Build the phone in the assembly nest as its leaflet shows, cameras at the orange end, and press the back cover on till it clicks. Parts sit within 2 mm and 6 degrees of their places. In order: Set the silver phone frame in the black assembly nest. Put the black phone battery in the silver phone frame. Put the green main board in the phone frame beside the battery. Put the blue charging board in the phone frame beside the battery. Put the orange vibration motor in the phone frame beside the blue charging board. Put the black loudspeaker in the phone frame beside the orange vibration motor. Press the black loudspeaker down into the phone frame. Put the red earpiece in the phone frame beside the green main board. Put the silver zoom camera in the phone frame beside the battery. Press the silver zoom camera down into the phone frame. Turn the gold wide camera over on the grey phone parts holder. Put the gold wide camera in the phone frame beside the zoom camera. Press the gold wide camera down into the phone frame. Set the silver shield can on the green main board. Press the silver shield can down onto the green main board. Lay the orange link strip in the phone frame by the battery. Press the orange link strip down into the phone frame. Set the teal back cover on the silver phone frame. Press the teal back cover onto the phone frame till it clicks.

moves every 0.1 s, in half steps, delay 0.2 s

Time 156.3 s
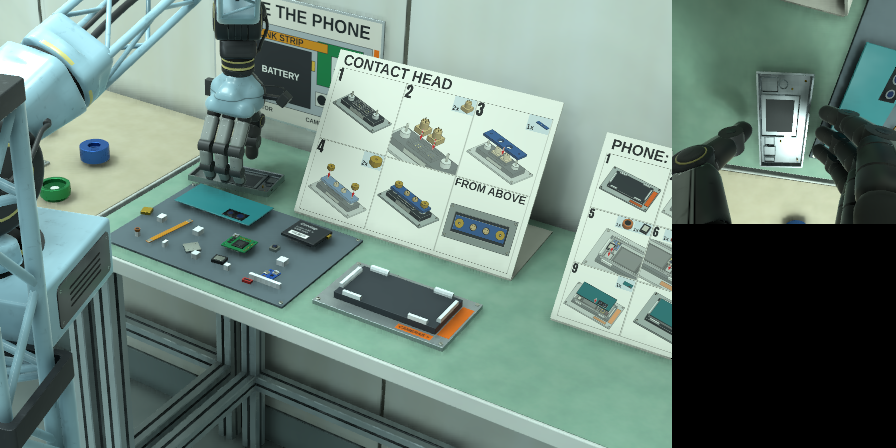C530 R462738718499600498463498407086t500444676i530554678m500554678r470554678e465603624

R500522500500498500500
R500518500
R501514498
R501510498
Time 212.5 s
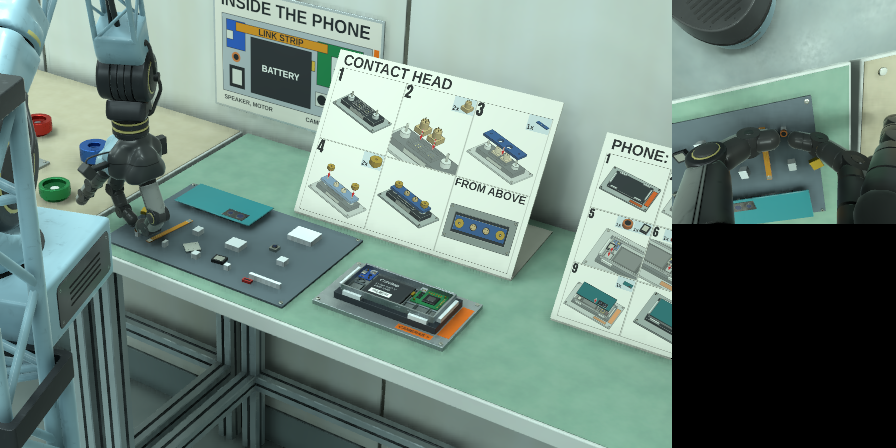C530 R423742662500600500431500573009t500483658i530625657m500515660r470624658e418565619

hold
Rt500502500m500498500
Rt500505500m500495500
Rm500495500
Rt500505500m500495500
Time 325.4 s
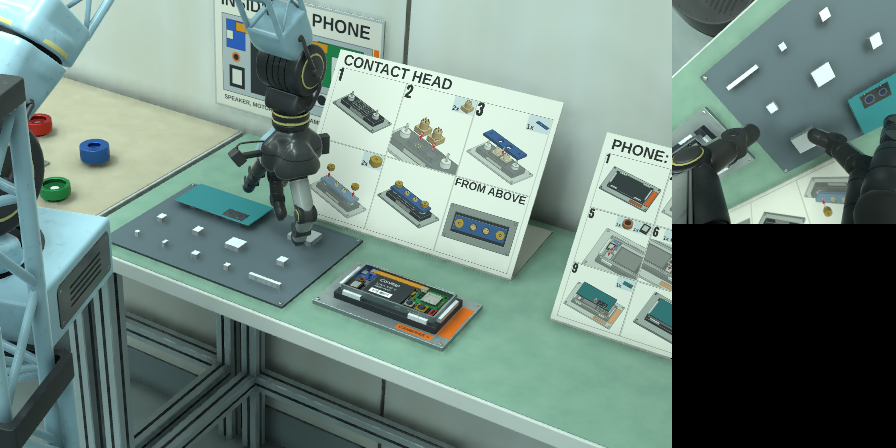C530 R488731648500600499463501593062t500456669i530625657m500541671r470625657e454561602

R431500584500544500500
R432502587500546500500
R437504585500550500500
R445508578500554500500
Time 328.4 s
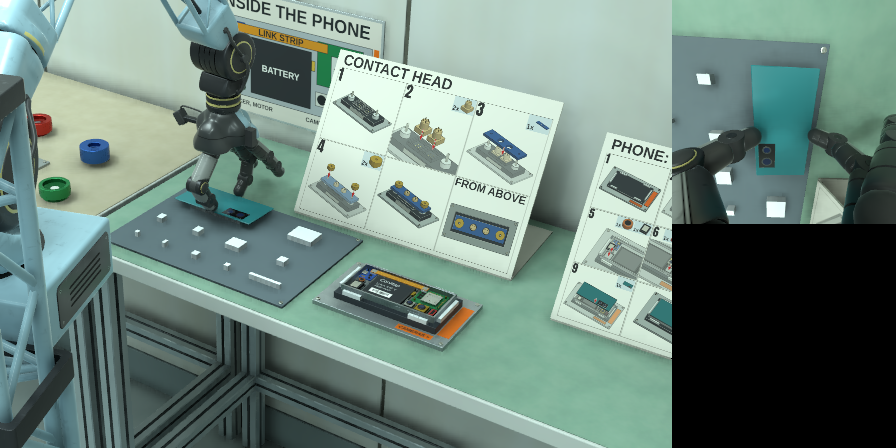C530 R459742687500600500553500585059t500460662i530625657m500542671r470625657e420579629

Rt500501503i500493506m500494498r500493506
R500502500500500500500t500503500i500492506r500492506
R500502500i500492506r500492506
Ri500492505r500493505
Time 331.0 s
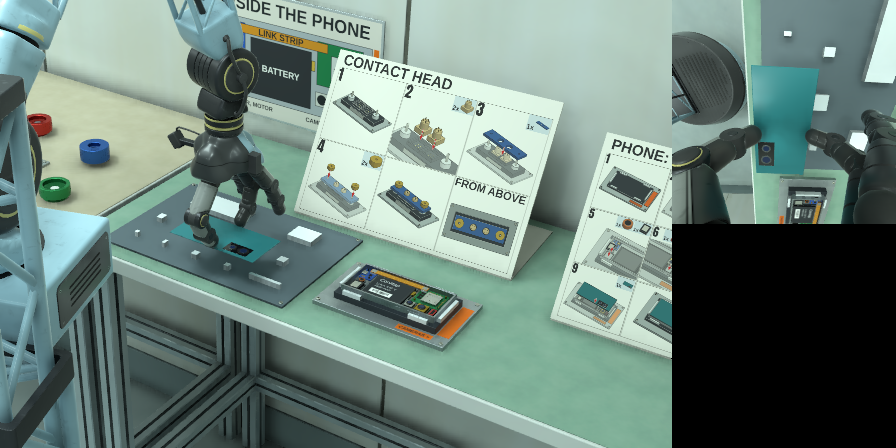C530 R464728634500600500552500585056t500459666i530606670m500538669r470606670e431552604

R567500415
R581500428
R592500442
R601500460
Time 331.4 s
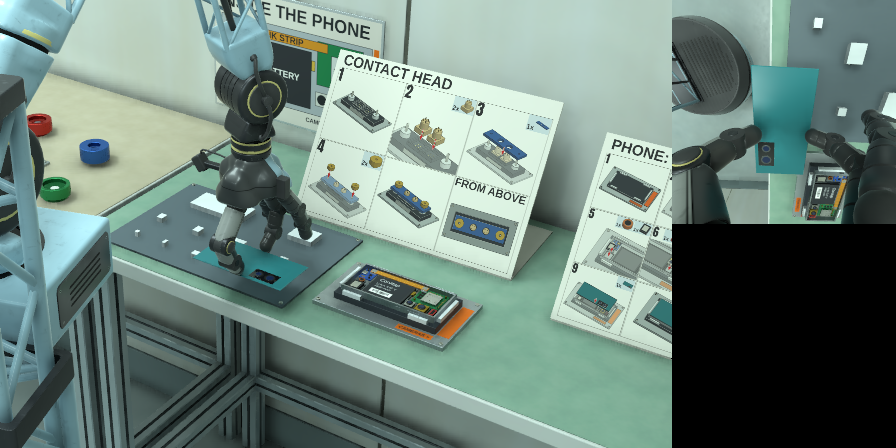C530 R477728616500600500552500585055t500459666i530606670m500538669r470606670e444549593

R606500473
R607500489
R608500501
R608502512
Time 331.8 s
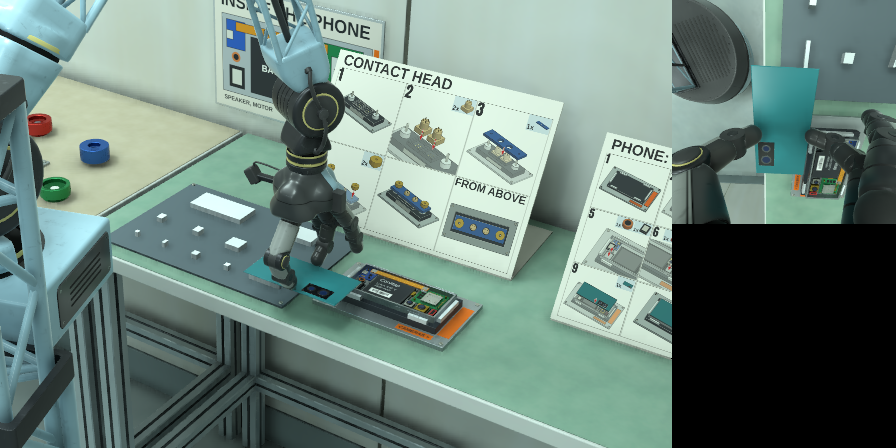C530 R495728608499600500552500585055t500459666i530606670m500538669r470606670e457551586

R604504519499502497500
R593506524
R579508525
R561510520
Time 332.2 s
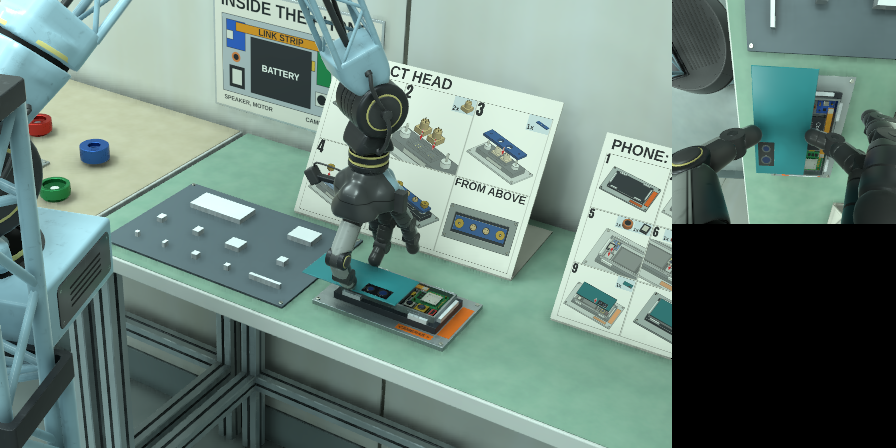C530 R520729611500600499553501585055t500460666i530606670m500537669r470606670e467558586

R545512517i500499501r500499501
R524510509
R511508505
Rt500502499
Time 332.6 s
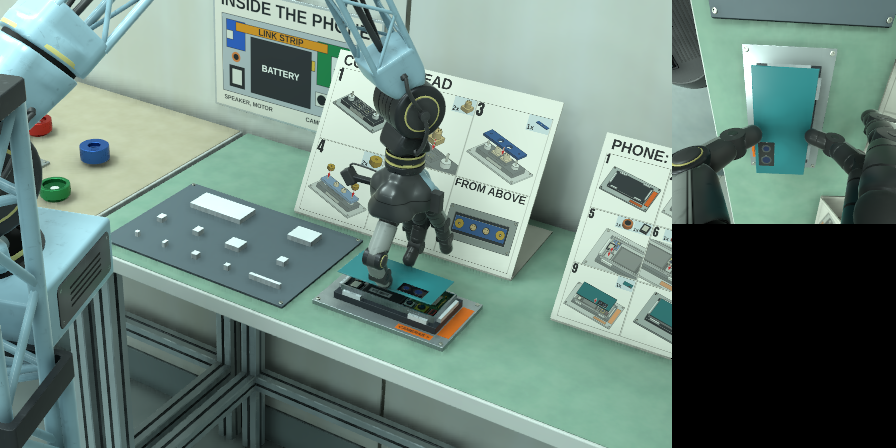C530 R532731615500600499553501585054t500460666i530606671m500537669r470606670e473564588

R500502500m500497499
hold
hold
hold
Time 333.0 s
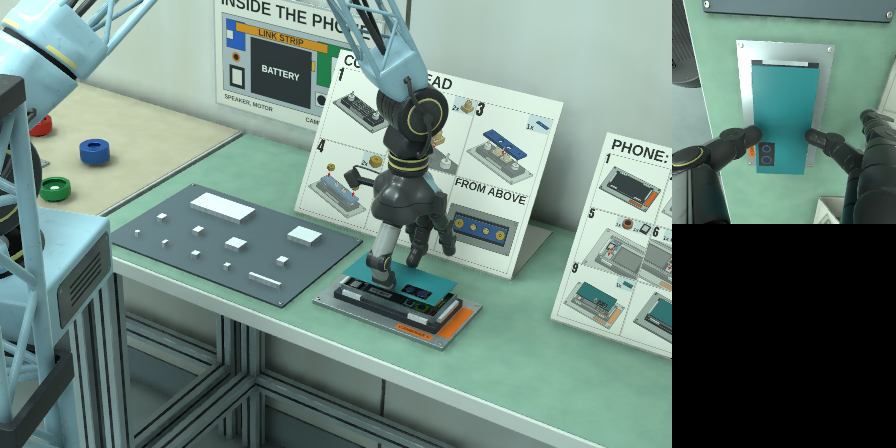C530 R532732615500600499553500585054t500460666i530605671m500537669r470605671e474566589

hold
R500500500502500501500
hold
hold
hold
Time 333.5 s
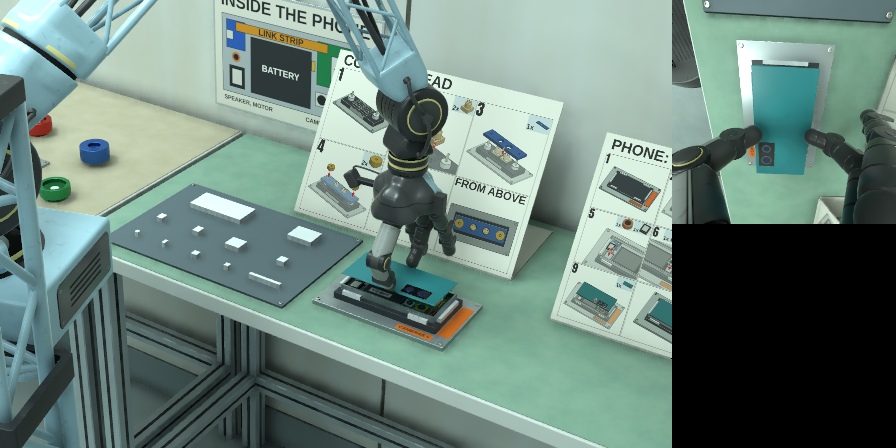C530 R532732615500600500553500585053t500460666i530605671m500537669r470605671e474566588

R500508500m500498499
R501516498
R501518498e504514511
R500514500e502512510
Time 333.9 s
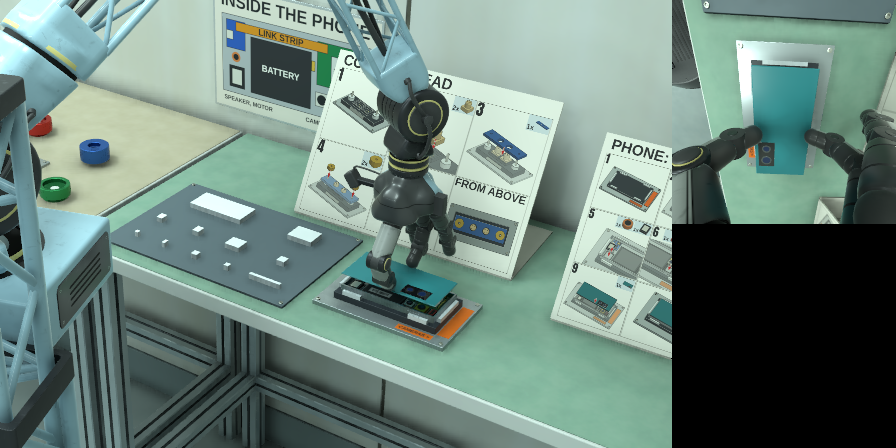C530 R532732615500600500553500585053t500460666i530605671m500537669r470605671e475566588

R500512500t500502499
R500510500
hold
Rt500501499
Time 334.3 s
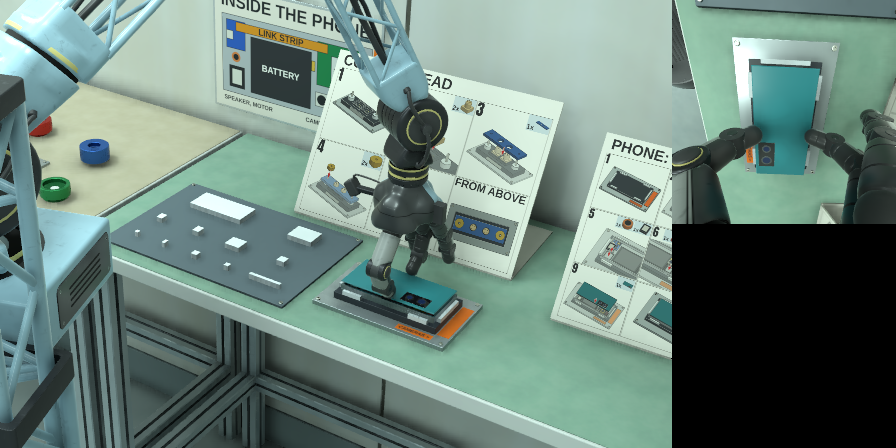C530 R532736615500600500553500585053t500460665i530605671m500537668r470605671e476568590

R500500500t500501500m500499500
Rt500500501m500500501
Rt500499502m500501502
Rt500500502m500502503
Rt500499502m500502503
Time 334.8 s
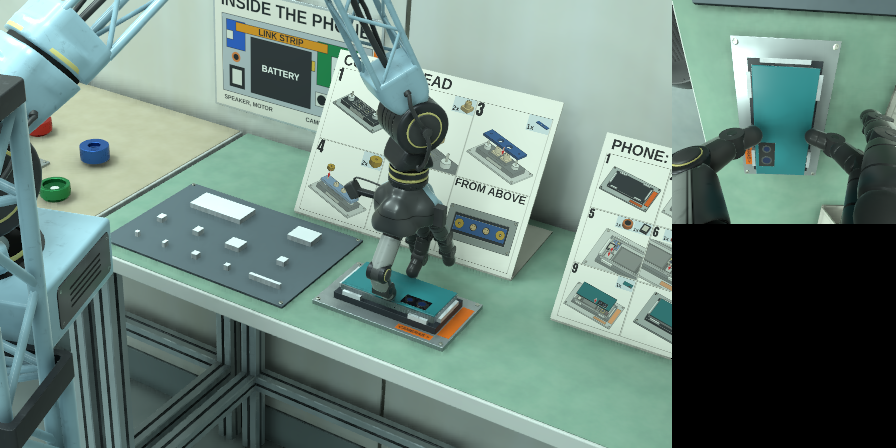C530 R533737615500600500553500585054t500460665i530605671m500537668r470605671e476569590

Rt500499502
R498500499m500503502
R498498499m500504502
Rt500499501
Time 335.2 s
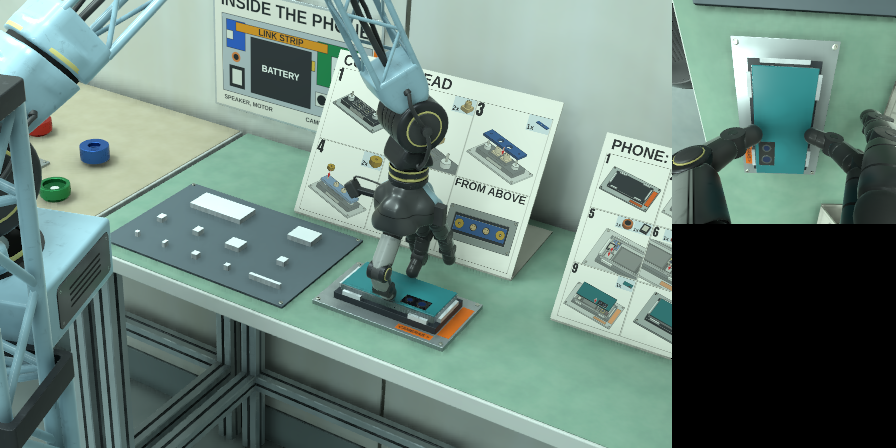C530 R533736615500600500553500585053t500460667i530605671m500537671r470605671e476569590

R500500500t500498501
R500500500t500499500m500503501
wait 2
R500498500
R500494500
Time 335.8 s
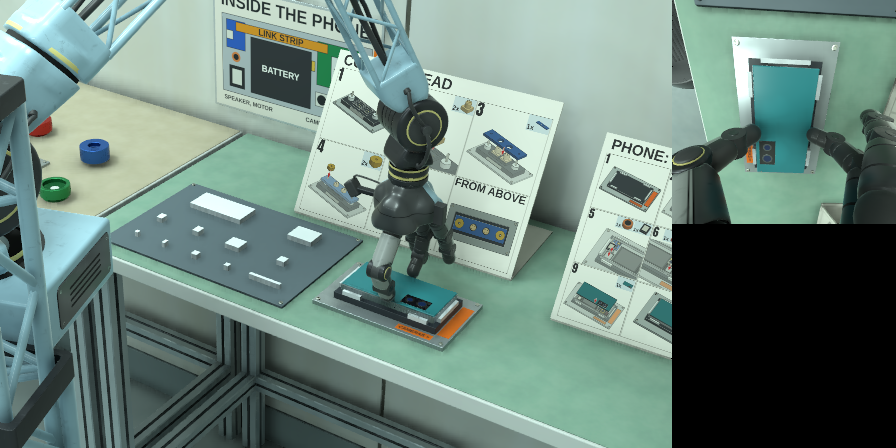C530 R533736615500600500553500585060t500458669i530605671m500541673r470605671e476568590

R498488499t500499501i500502499m500499499r500502499
R499488497i500511493r500511493
R499498497t500498500i500514490m500500498r500514490
R498510499t500501497i500516487m500500498r500516487
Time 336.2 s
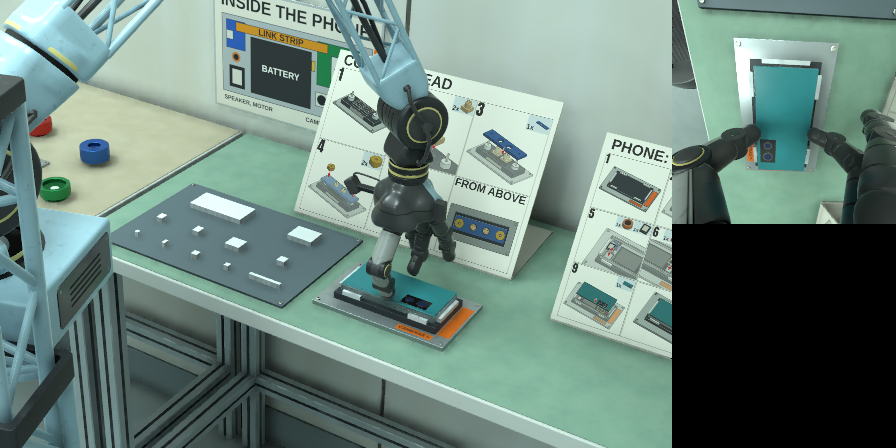C530 R532734615500600500553500585060t500458669i530607670m500541672r470606670e475568589

R498512499t500504492i500511491m500497493r500511491
R500508500t500504492m500496492
R500510500t500503494m500496493
R500514500m500498496
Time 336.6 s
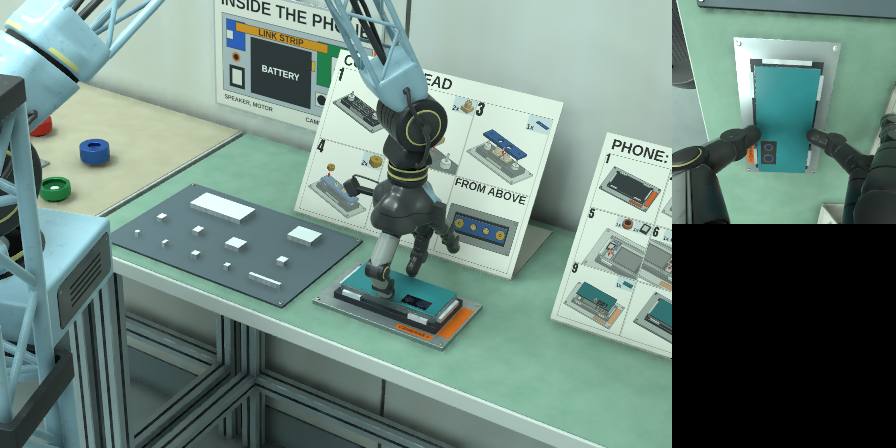C530 R532736614500600500553500585055t500460665i530624658m500538668r470623658e476568589

R500520500t500501498
R500522500t500499504i500498501m500498499r500498502
R501528503t500500505i500495504m500496498r500493506
R500530500t500501504i500493506r500493506
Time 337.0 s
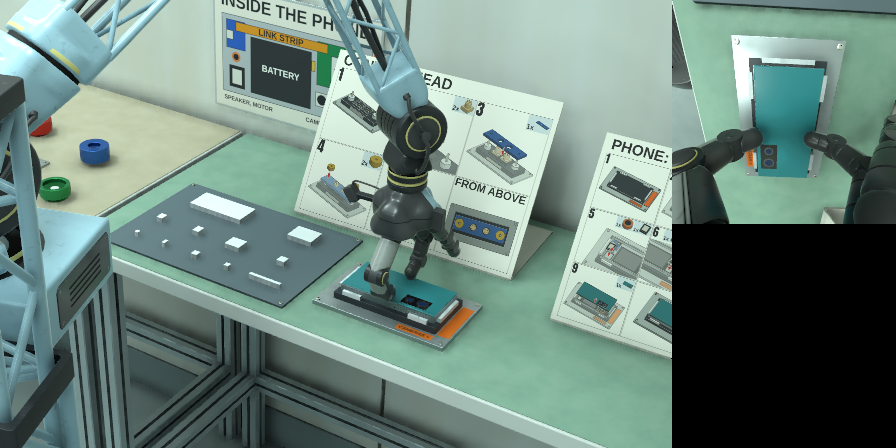C530 R532738614500600500553500585050t500462659i530625657m500535662r470625657e477570590

R501530503t500502503i500492506r500492506
Rt500502502i500492506m500499501r500493505
Rt500502502i500493505m500500502
Ri500498502m500501502
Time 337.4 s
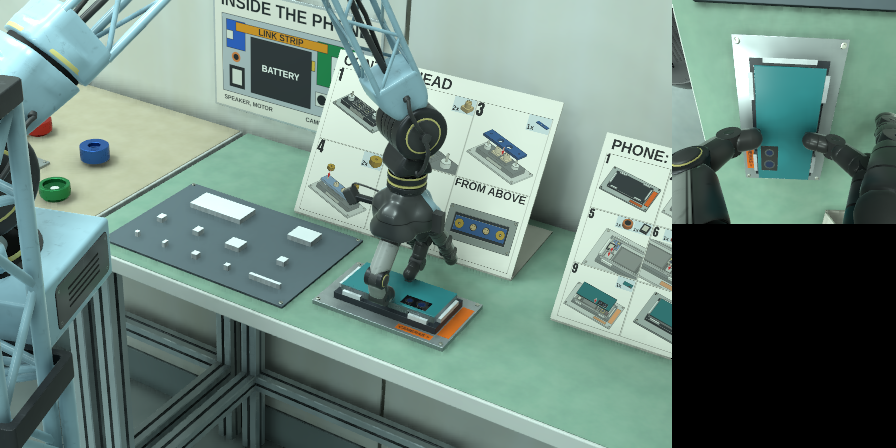C530 R532739614499600499553501585048t500461658i530617663m500533659r470617664e477571591

R501526503i500501499r500501499
Rt500502503i500504497r500503498
Ri500504497m500502503r500504497
Ri500504497r500504497
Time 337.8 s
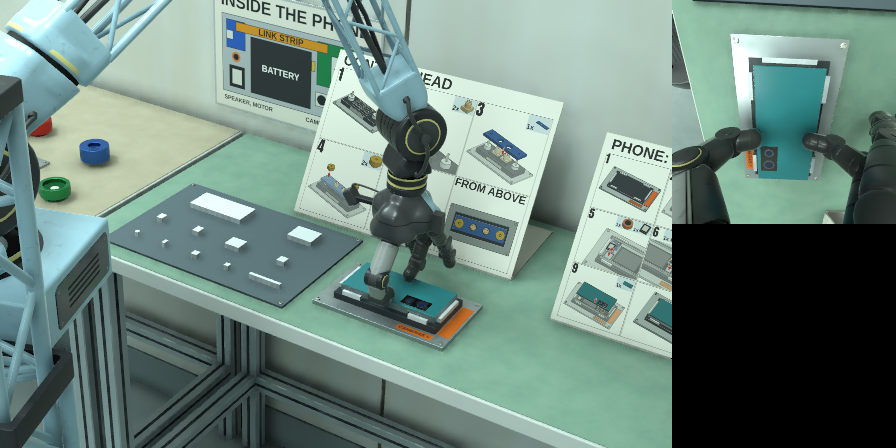C530 R532739614500600499553501585048t500461657i530614666m500533659r470614665e477571591

Ri500504497r500503497
Rr500503498
R503524504r500503498
R503518504i500502499
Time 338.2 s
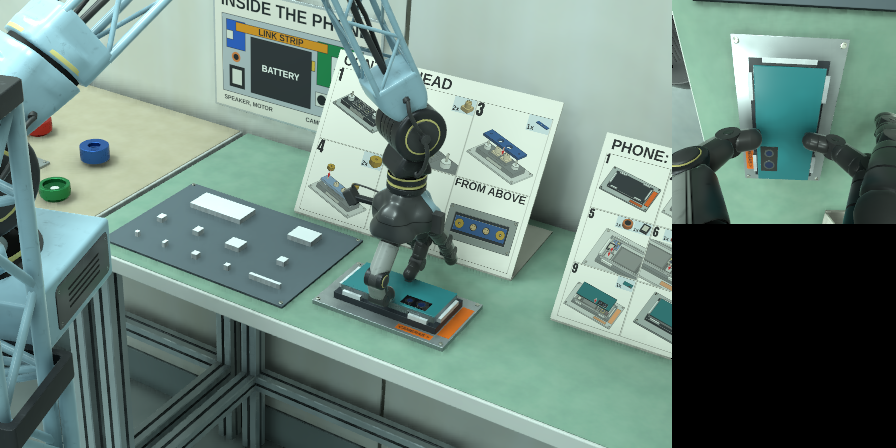C530 R532739614500600499553501585048t500461657i530618662m500533659r470618662e477571591

R501508503t500502502
R501490503t500499508i500502499m500506507r500501499
R501470503t500491515i500502498m500512513r500503498
R498446499t500485516i500503497m500513514r500504497
R496430494i500504496m500515512
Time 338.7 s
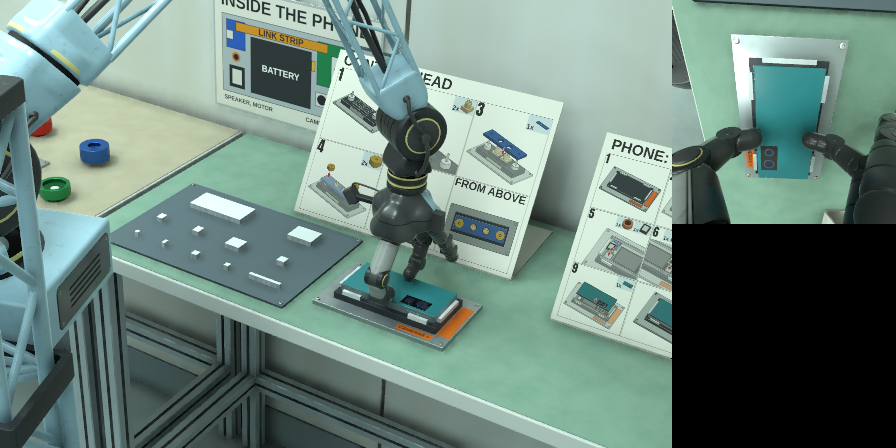C530 R532739614500600500553501585049t500461660i530622660m500534661r470621660e477570590

R495426491
R494430490m500505503
R494442490
R494456490i500505496r500502498
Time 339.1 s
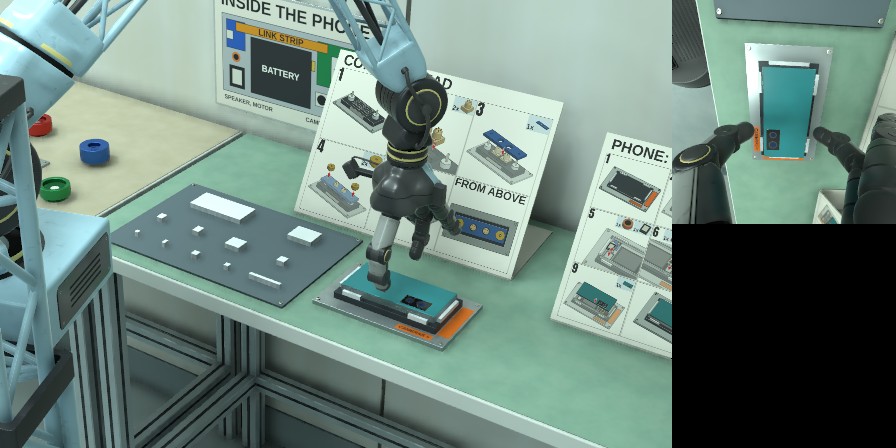C530 R532728614500600500553500585079t500447675i530621660m500550676r470624658e471561586

R497474492t500499499
R498484495t500499500
Ri500501499
hold
